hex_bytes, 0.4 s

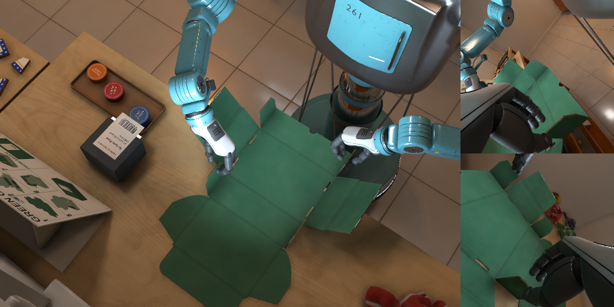R -63 1288 568, -15 97 -21, 74 -3 -67, 20, tips 15 30 124, 21 64 125, 4 65 125. L 263 1289 582, -10 98 -14, 86 2 -50, 19, tips 15 -29 124, 21 -64 125, 4 -64 125. Base. Camera 1382, -2 91 42, 100 2 0

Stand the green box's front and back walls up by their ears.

85B7EE92D800800800EC78028358008007DC8018007BF80183B7F5932800800800F228027CB800800845802800847801800800800
